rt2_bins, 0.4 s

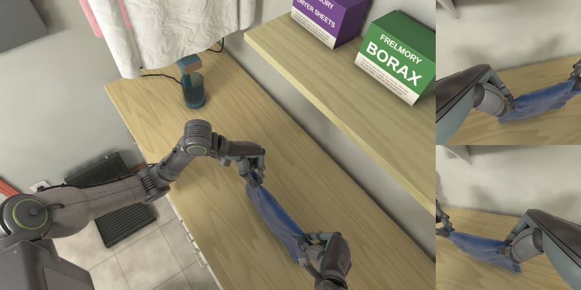R 671 -27 211, -6 61 -79, 100 10 0, 0, tips 21 40 148, 20 59 149, 8 54 75, -12 51 67, -26 50 61. L 652 182 213, 5 -48 -87, -99 -10 0, 0, tips 18 -42 149, 20 -60 149, 7 -54 74, -12 -51 67, -26 -50 61. Camera 384 -138 1048, 23 49 -84, 87 -49 -5

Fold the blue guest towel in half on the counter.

0 132 128 126 128 128 128 255 128 128 128 128 128 128 128 128 128 128 128 128 128 128 128 133 128 126 128 128 128 255 128 128 128 128 128 128 128 128 128 128 128 128 128 128 128
